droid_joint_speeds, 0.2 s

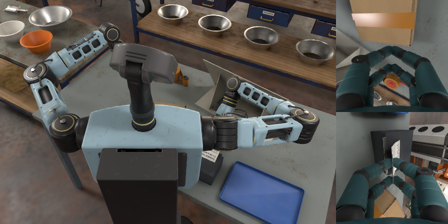R joints 46 79 -59 118 116 -98 -111, 265 -263 917, -58 34 -74, -64 38 67, 0, tips 18 -4 130, 19 7 131, -19 7 131, -19 -4 130. L joints 93 39 -79 93 108 -89 -46, 480 86 1052, -7 -34 -94, 20 92 -34, 0, tips 18 4 130, 19 -5 131, -19 -5 130, -19 4 131. Torso joints 683. Base. Camera -463 -81 1839, 68 2 -73, 1 -100 -1

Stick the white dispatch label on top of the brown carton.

[0.11, 0.08, 0.14, 0.09, 0.26, -0.16, 0.13, 1.00, 0.000, -0.007, 0.000, 0.000, 0.000, 0.000, 0.000, -0.006, -0.005, 0.000, -0.008, 0.001, 0.00, 0.00, 0.00, 0.00, 0.00, 0.00, 0.00, 1.00, 0.000, 0.000, 0.000, 0.000, 0.000, 0.000, 0.000, 0.000, 0.000, 0.000, 0.000, 0.000, 0.000, 0.000, 0.000, 0.00]
